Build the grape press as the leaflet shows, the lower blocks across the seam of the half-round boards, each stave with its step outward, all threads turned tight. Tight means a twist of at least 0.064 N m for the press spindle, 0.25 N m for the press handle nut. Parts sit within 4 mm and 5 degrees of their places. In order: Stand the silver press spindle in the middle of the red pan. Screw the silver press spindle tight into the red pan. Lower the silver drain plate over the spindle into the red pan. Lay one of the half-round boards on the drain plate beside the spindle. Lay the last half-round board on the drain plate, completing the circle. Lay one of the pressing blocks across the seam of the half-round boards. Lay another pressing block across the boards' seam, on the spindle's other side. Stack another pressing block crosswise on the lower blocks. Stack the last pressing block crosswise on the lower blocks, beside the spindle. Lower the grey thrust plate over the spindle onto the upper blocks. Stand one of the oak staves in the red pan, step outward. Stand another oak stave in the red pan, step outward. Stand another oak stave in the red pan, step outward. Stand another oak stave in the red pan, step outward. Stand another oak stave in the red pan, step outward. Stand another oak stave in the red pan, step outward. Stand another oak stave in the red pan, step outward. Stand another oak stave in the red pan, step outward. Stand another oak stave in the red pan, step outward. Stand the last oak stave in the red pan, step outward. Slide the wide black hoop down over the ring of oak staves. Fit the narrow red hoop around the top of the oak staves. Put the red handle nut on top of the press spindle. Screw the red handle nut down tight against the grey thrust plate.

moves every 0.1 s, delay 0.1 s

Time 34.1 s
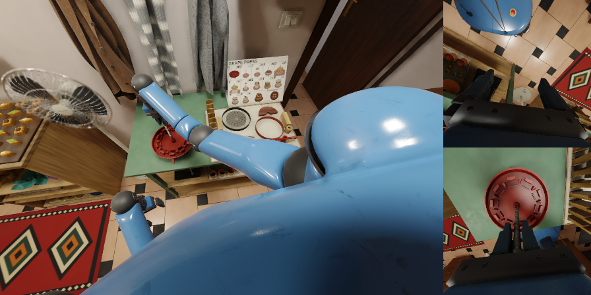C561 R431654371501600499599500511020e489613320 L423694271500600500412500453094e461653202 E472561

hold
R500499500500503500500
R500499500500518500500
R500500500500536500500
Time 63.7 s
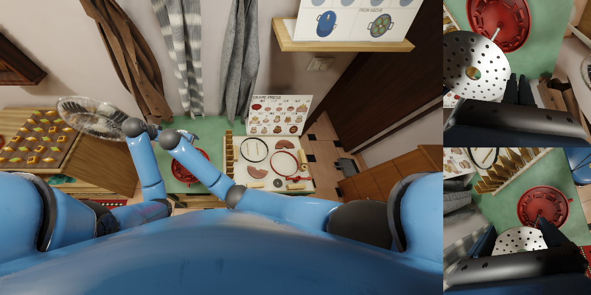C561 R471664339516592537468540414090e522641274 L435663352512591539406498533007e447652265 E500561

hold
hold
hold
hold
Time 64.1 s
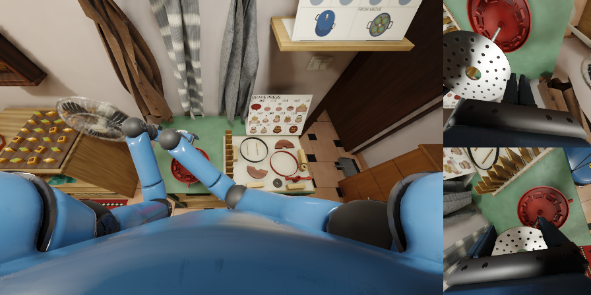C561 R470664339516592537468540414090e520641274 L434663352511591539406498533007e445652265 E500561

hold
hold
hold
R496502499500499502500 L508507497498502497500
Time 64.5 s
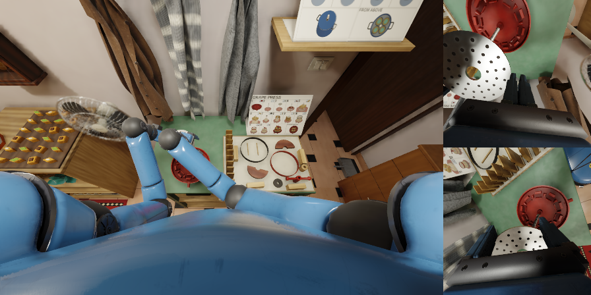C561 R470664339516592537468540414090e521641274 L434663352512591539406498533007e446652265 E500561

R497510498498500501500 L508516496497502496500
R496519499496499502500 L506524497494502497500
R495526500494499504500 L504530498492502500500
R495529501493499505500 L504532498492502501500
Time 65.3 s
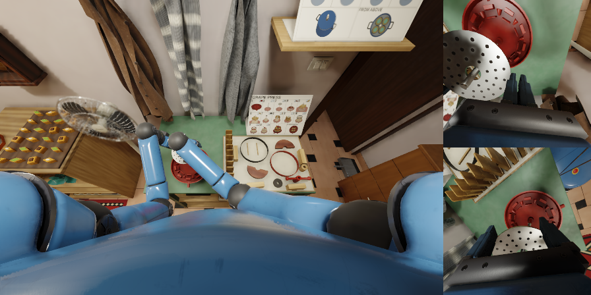C561 R471684338513597521466524409090e523642275 L435684352510597523406501534008e447653264 E500561

R495529501494499505500 L504532498492501502500
R495529501493499506500 L504532498491501502500
R495529502493499506500 L504532498491501501500
R495529502494499505500 L505531499492500501500
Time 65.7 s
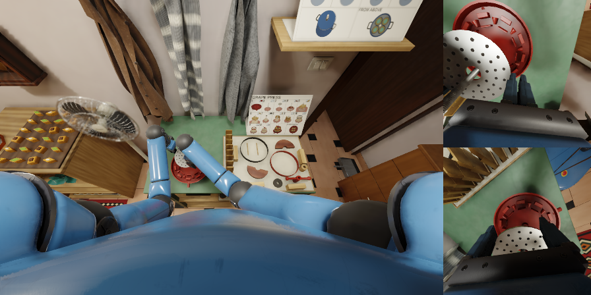C561 R471698338508599509465512407089e525641278 L435699352505599511406501534008e447652268 E500561

R495528502494500504504 L505531498493500501500
R495525501496500504500 L504529498495501501500
R495522502498499504500 L504526498496501500500
R494521502 L504524498
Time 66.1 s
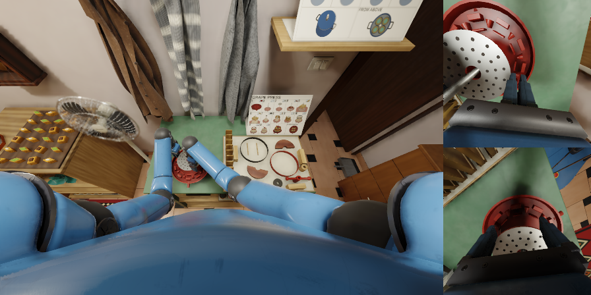C561 R471712338505600499464501407089e523638282 L435713352502600501406501534008e447651272 E500561

R494520501 L504523499
R495519501 L503521499
R497516501 L502517500
R498510500 L503509499
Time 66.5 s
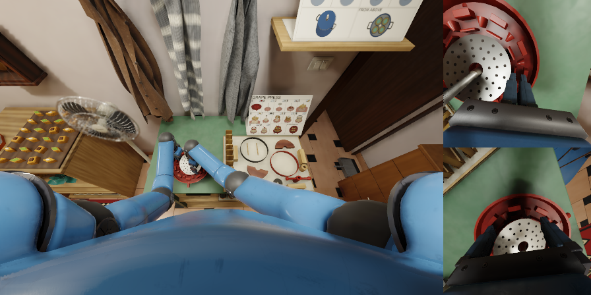C561 R470721339503600498464500407094e520635286 L435722352502600499406502535009e447650274 E500561

hold
hold
R500499498
L503499499
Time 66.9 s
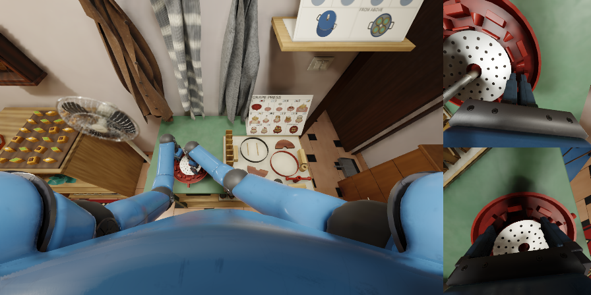C561 R470725339502600499465500406094e519634287 L436726352501600500406502535008e447650274 E500561

hold
R499500498 L503500499
R499501499 L502500499
R498501499 L502500499
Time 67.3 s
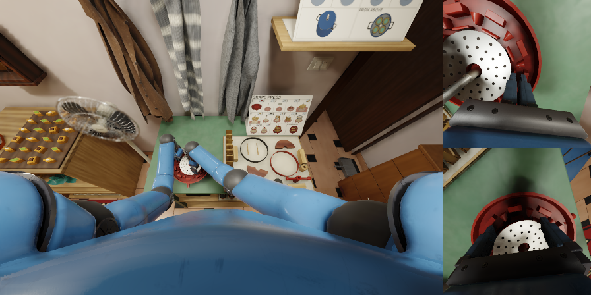C561 R470725339502600499465500406094e519634287 L436726352502600500406502535009e447650275 E500561

R498501499 L502500499
hold
hold
hold
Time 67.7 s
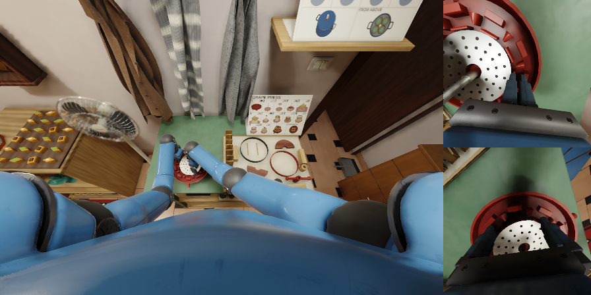C561 R469725340502600499465500406094e518633288 L435727352502600499406502535009e447650275 E500561

R500500498 L501499500
R501500498 L500499500
R502500497 L499499501
L499499501
R503499498 L498499501
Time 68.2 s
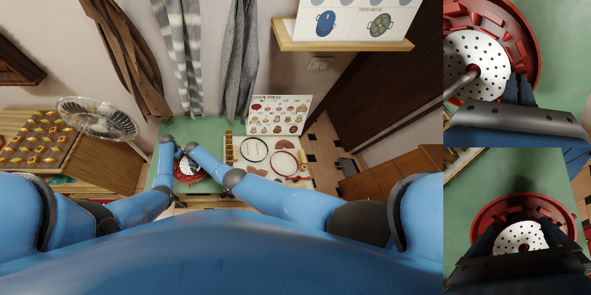C561 R469725339502600499465500406094e519634287 L435727352502600499406502535009e446649276 E500561

R503499499 L498499500
R503500499 L498500501
R502499500 L498500501
L498499500
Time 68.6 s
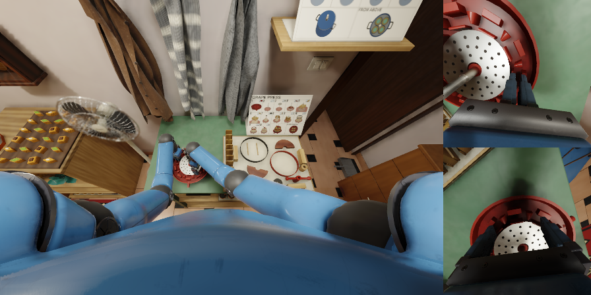C561 R470725339502600499465500406093e520635286 L434727353503600499406503535010e446649277 E500561

hold
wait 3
L500500500
hold
L499500500
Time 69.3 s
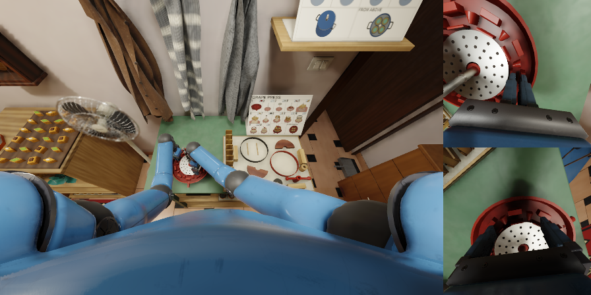C561 R471725339502600499465500406093e520635286 L433727353503600499406503535010e446649277 E500561

hold
hold
hold
R504491498 L497491500
R509481496 L496483502500499500490
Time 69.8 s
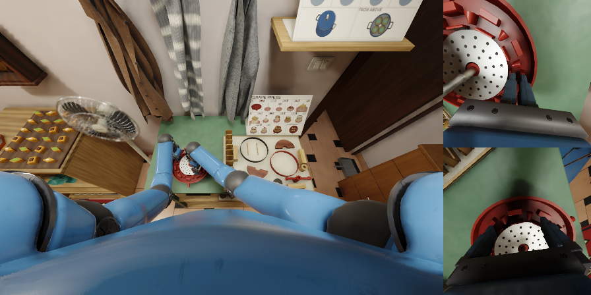C561 R471725339502600499465500406093e521635286 L433727353503600499406503535010e446649277 E500561

R517474493 L508485505500496501500
R525469489 L522491506500493501500
R535469485500500499500 L532496507500491501500
R544471482 L536499507500490501500
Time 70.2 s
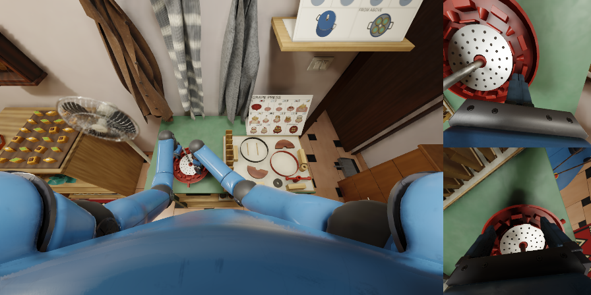C561 R478714336502600499465500406093e530644278 L437721355502600499404502529000e447649277 E500561

R550475480 L529502506501492501500
R553479479500500499500 L518504504501495501500
R554483479 L508503501
R554487480501500499500 L502501500
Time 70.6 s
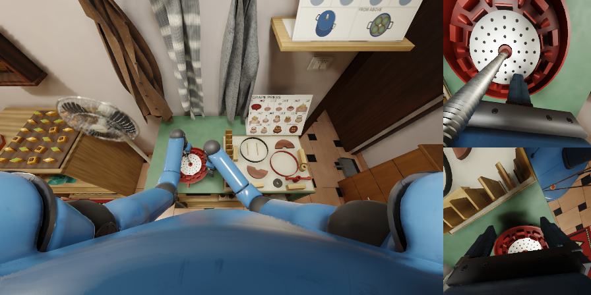C561 R496704328502600500465500406093e545652264 L448722357500600500402500518000e450649278 E500561

R555495480
R555503480500500500500
R555511480499500500500
R554518480499500500500
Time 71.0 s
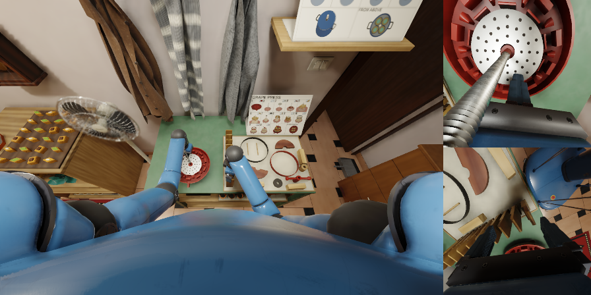C561 R523700319502600501465501406093e558655248 L450722357500600500401500517000e451649278 E500561

R552523481
R550526483500500500500
R547527484500500500500
R542526485500500500500
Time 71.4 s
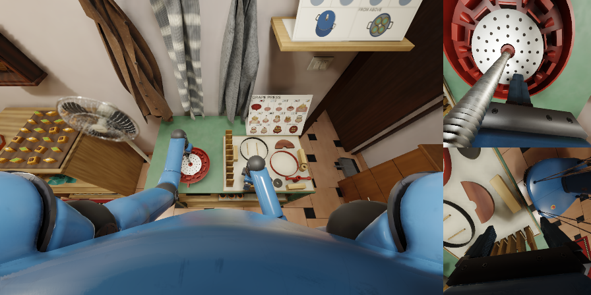C561 R543708311501600500465500406093e562654232 L449722357500600500401500517000e451649278 E500561

R531520489
R520514493
R510507497
R503502499501500500500
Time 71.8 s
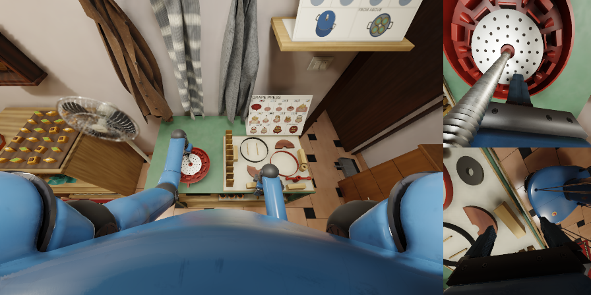C561 R560719306500600499465499406093e559653226 L449722357500600500401500517000e451649278 E500561

hold
hold
hold
hold
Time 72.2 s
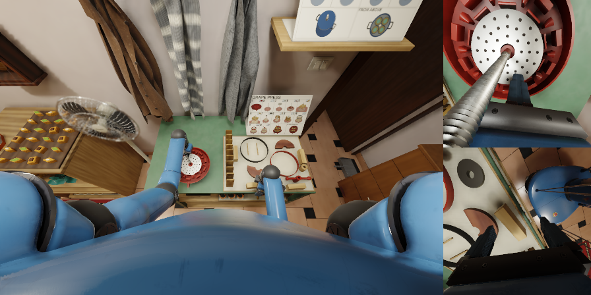C561 R560719305500600500465500406093e559653226 L449722357500600500401500517000e451649278 E500561

hold
R500501500
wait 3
L500501500
L500503501
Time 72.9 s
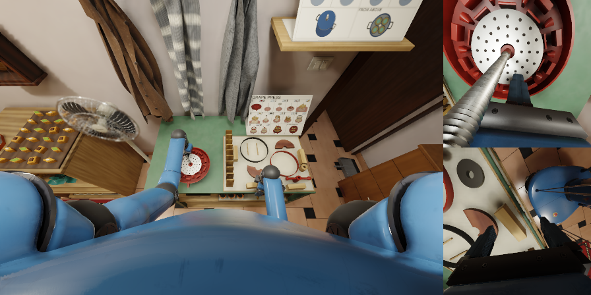C561 R560720305500600500465500406093e559653226 L449722357500600500401500517000e451649278 E500561

L500504501499500500500
L500505501
L501505501
L501505499
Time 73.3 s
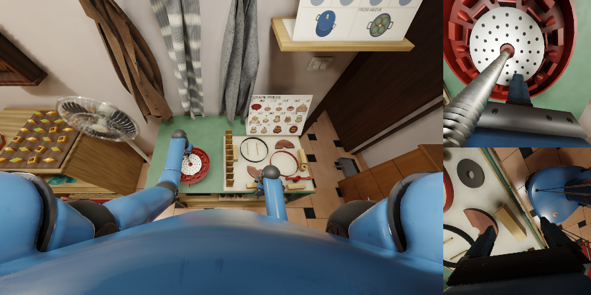C561 R560720305500600500465500406093e559653226 L449724358500600499401500517000e451648280 E500561

L500505499
L500507498
L500509497
L500511496
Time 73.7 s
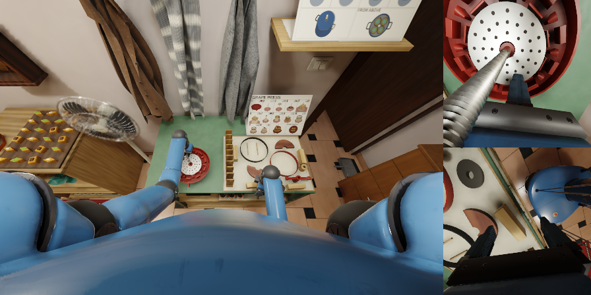C561 R560720306500600500465500406093e559653227 L449725359500600501401500517000e451648282 E500561

L500513495
L500515494
R499501504 L499502503499500500500
L499502502
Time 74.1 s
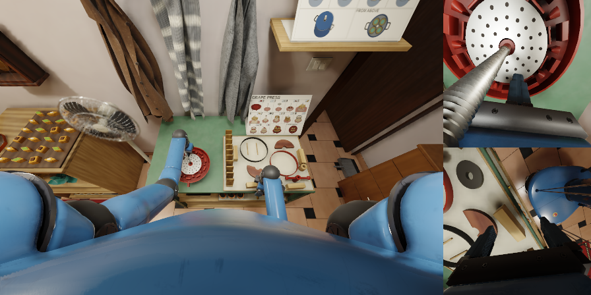C561 R560720307500600501465501406093e558653228 L449726362500600503401499517000e450647285 E500561

hold
hold
hold
L500504501
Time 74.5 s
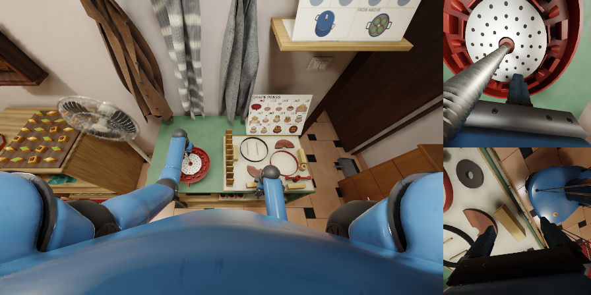C561 R560720306500600501465501406093e559653227 L449725362500600502401500517000e451647284 E500561

hold
L500504502
R500501502 L501504503
hold
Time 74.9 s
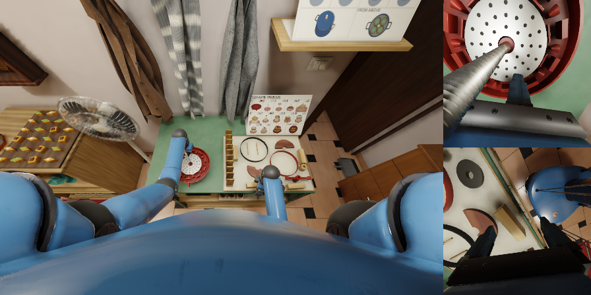C561 R560720306500600501465501406093e559653227 L449725362500600502401500517000e451647284 E500561

L500503501
L500499500
L500495500
L501491500
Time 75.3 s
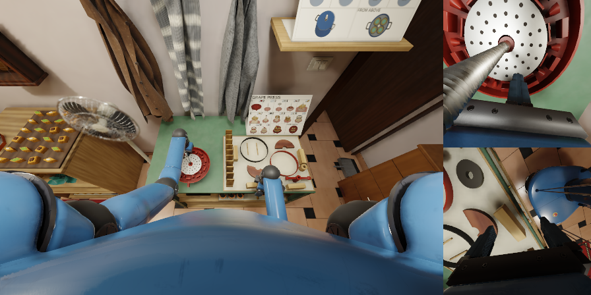C561 R560720306500600500465500406093e559653226 L449725362500600502401500517000e451647284 E500561

L500489498
L500489497
L500490498
L500494499
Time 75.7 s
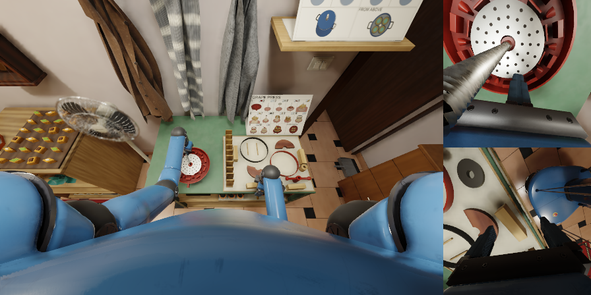C561 R560720305500600500465500406093e559653226 L449721360500600501401500517000e451648281 E500561

hold
hold
hold
L490499497
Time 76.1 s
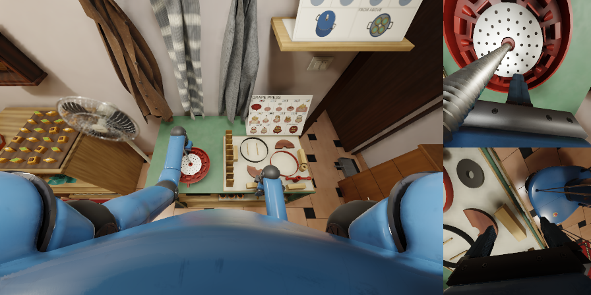C561 R560720305500600500465500406093e559653225 L450719360500600501401500517000e451648280 E500561

L479498493500499500500
L469498488500498500500
L464498485501498500500
L467498478502498499500
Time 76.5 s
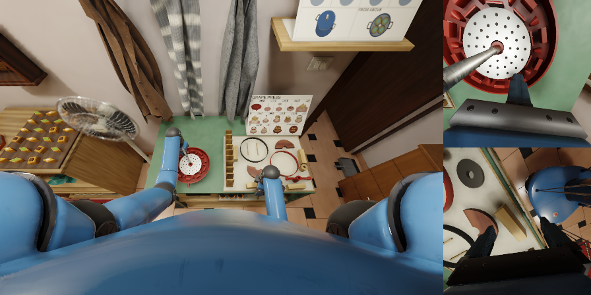C561 R560720305500600500465500406093e559653226 L441719357500600501401500516000e448649278 E500561

L474499470502497499500
L485499463503497500500
L496500459505497500500
L509501461505496500500
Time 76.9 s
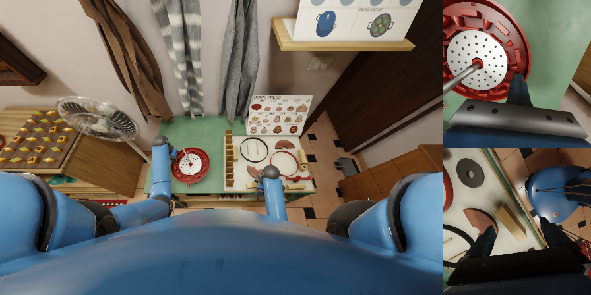C561 R561720305500600500465500406093e559653225 L430718345501600505401501512000e447653264 E500561

L519503468505496500500
L526505481505497500500
L530506492504497500500
L532506500503497500500
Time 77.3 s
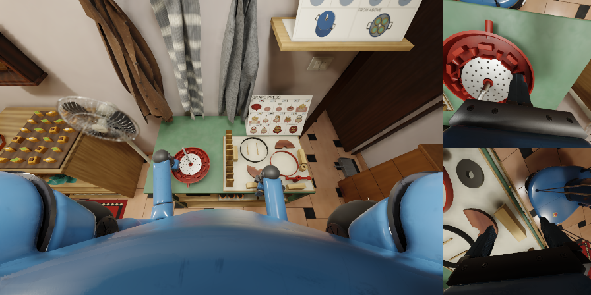C561 R560720305500600500465500406093e559653226 L437719332501599514400500506000e451655246 E500561

L532507503502498499500
L528508504502499499500
L522510503502499500500
L513511502
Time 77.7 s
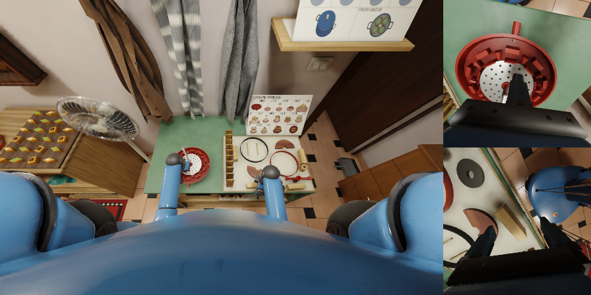C561 R560720305500600500465500406093e559653225 L450722332500598517400500503000e451655242 E500561

L505511501
L502508501
L500503500
hold
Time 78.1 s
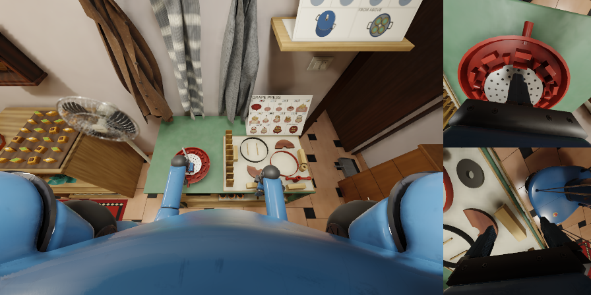C561 R560720305500600500465500406093e559653226 L454727333500598518400500502000e451655243 E500561

hold
L501503499
L501506499
L501506500
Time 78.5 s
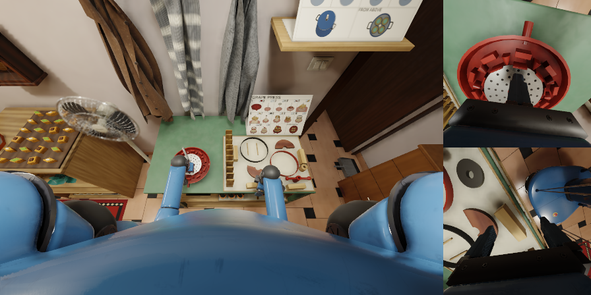C561 R560720305500600500465500406093e559653226 L454727333500598518400500502000e451655243 E500561

L501505500
L500504500
L500503500
L500502501
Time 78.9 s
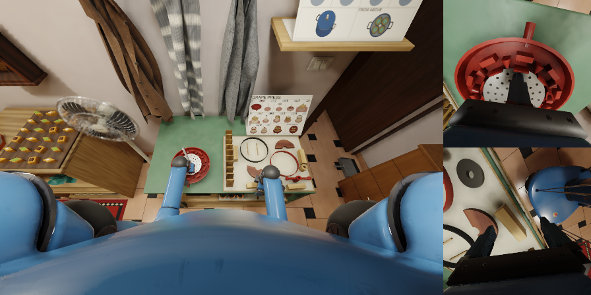C561 R560720305500600500465500406093e559653226 L454730332500598518400500502000e451655244 E500561

L500502502
L500502503
L500502503
hold
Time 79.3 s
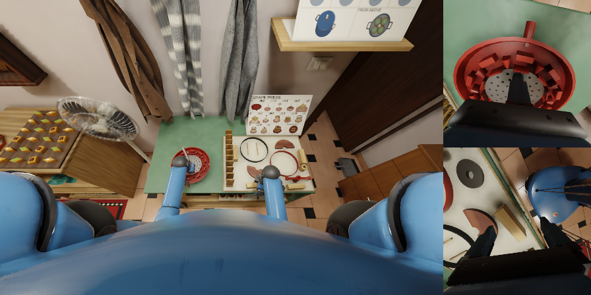C561 R560720305500600500465500406093e559653226 L454730333500598518400500502000e451655245 E500561

hold
hold
R506495509500509500500 L500491498
R513490520500519500500 L500481495
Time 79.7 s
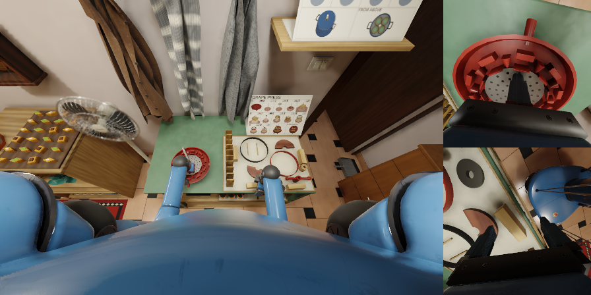C561 R560720305500600500465500406093e559653226 L454730334500598518400500502000e451655245 E500561

R521483532500531500500 L498475491
R527478541500540500500 L494473485499499500500
R531476546499545500500 L484470478496499500500
R532476547499546500500 L474468471493500500500
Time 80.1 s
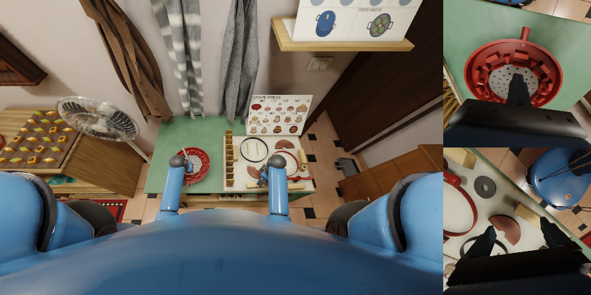C561 R569713318500600501428500431093e558655239 L453720329500598518400500502000e451655239 E500561

R532475547500547500500 L469467467492500500500
R532474547500547499500 L467467467493500500500
R532474548500547499500 L468469468493500500500
R531475548500547500500 L472472471493500501500
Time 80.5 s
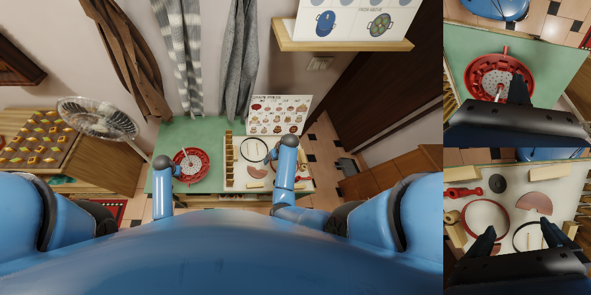C561 R584702339500600500400500496093e564653263 L440705316501600509400501502000e454654232 E500561

R530476546500545500500 L479478478494500501500
R528477542500542500500 L486486486496500500500
R522482532500532500500 L492493493
R514489520500521499500
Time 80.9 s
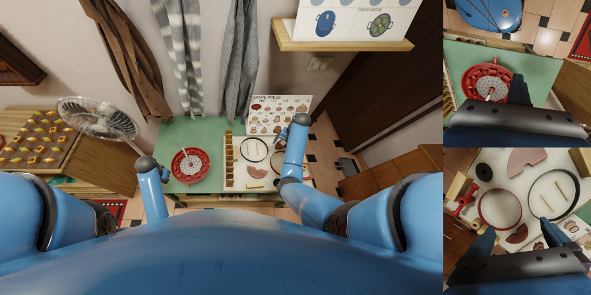C561 R597691360499600500421500561093e572645285 L431695306501600501400501502000e456654231 E500561

R506494509501510499500
hold
R500499500500500500500
R500500500500500500500
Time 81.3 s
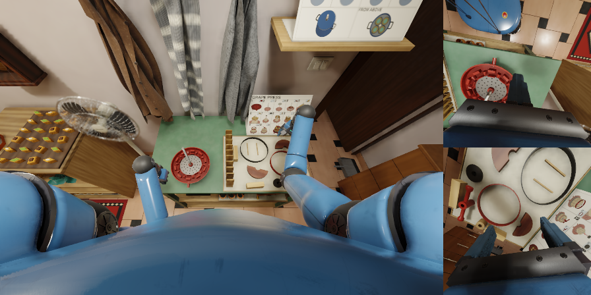C561 R601688365500600500434500575093e575641290 L430695305501600500400501502000e456654232 E500561

hold
R500504500 L500503500
R500509500e500508500 L500509500e500508500
R500515499e500517500 L500515500e499517501
